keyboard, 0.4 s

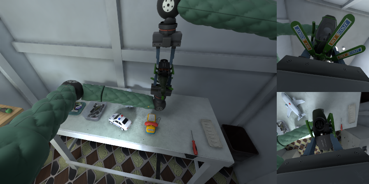R 120 221 489, 6 100 -1, 98 -6 -17, 48. L 124 292 488, -1 -100 0, -99 1 15, 57. Base. Head 9 39. Camera 689, 0 64 77, 100 0 0

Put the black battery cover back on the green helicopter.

R> d3 f8 w1 q1 j1 x3 L> x10
